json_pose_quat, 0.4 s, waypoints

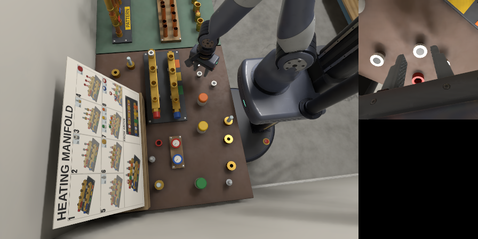R 333 -91 50, 0 0 -100, 76 -64 0, 42. Base. Camera 507 369 801, -6 -31 -95, -99 12 3
{"arm": {"position": [0.333, -0.091, 0.050], "rotation": [0.001, -0.907, -0.422, 0.001], "gripper": 0.042}, "base": [0.000, 0.000, 0.000]}

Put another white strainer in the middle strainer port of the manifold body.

{"arm": {"position": [0.334, -0.094, 0.035], "rotation": [0.004, -0.908, -0.418, 0.005]}}
